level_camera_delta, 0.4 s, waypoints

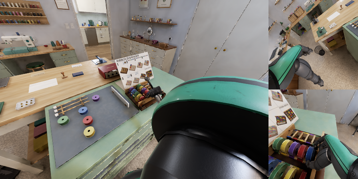R 156 498 555, -31 85 42, 80 0 60, 33, tips 15 13 125, 15 77 126, 6 45 62, -10 43 56, -22 41 51. L -564 108 -185, 0 100 0, 74 0 -67, 96, tips 15 12 123, 21 -106 124, 4 -106 125, -13 -107 122, -28 -104 102. Base. Head -48 37. Camera 563, 3 63 77, 100 -4 0

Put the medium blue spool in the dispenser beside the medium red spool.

R502506498506500504485t501512499i502488499m500500500r500500500l500500500 L500500500500500500500 B500500500
